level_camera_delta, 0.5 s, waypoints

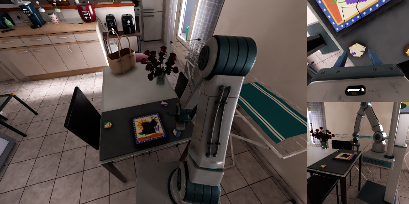R 160 688 382, 0 100 0, 13 0 99, 67. Base. Camera 1490, 0 74 68, 100 0 0

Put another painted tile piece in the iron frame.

R501523501500499500500 B500500500
